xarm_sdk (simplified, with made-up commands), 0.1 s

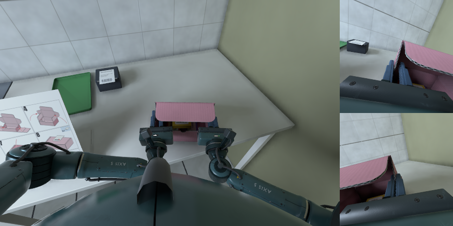R 478 -185 945, 99 -11 4, -11 -99 -2, 2. L 496 18 941, 100 -4 4, -4 -100 5, 15. Base. Head -4 49. Camera 107 -5 1397, 65 -4 -76, -6 -100 0
right.set_servo_cartesian([477.9, -185.4, 944.5, -20.9, -87.3, -165.5])
right.set_gripper_position(16)
left.set_servo_cartesian([496.1, 17.7, 940.6, 49.7, -86.0, 128.1])
left.set_gripper_position(119)
base.move(0.0, 0.0, 0.0)
head.move(-3.7, 49.3)

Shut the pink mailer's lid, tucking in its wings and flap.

right.set_servo_cartesian([478.1, -185.4, 943.8, -15.8, -87.4, -170.8])
right.set_gripper_position(0)
left.set_servo_cartesian([496.1, 17.8, 940.6, 51.6, -86.1, 126.1])
left.set_gripper_position(186)
base.move(0.1, 0.2, 0.0)
head.move(-3.7, 49.2)
